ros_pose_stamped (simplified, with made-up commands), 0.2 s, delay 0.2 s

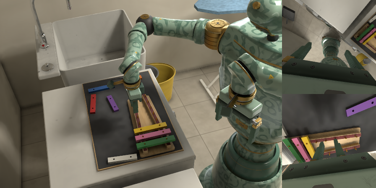R 453 -330 94, 0 1 -100, -39 -92 0, 32. L 416 133 328, 0 0 -100, 0 -100 0, 110. Base. Camera 996 492 1056, -43 -61 -67, -78 62 -6
right_pose: {position: {x: 0.4532, y: -0.3302, z: 0.0940}, orientation: {x: -0.980, y: 0.201, z: 0.003, w: 0.003}}
right_gripper: {position: 0.0320}
left_pose: {position: {x: 0.4155, y: 0.1329, z: 0.3280}, orientation: {x: 1.000, y: 0.000, z: 0.000, w: 0.000}}
left_gripper: {position: 0.1100}
base: {forward: 0.0000, left: 0.0000, turn_left: 0.000}

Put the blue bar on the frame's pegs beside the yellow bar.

right_pose: {position: {x: 0.4536, y: -0.4466, z: 0.0941}, orientation: {x: -0.980, y: 0.201, z: -0.001, w: -0.001}}
right_gripper: {position: 0.0360}
left_pose: {position: {x: 0.4156, y: 0.1332, z: 0.3280}, orientation: {x: 1.000, y: 0.000, z: 0.000, w: 0.000}}
base: {forward: 0.0002, left: 0.0002, turn_left: 0.001}
